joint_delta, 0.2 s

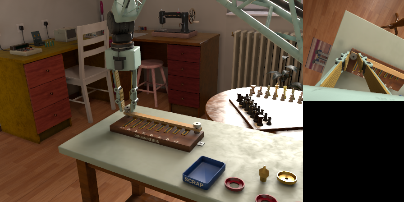R joints 33 64 62 0 53 41, 874 -551 838, 0 0 -100, -96 -28 0, 34. Torso joints 150. Base. Camera 147 381 1326, 51 -78 -37, -85 -53 -4

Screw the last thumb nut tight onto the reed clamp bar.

R500500501499499295500 B500500500
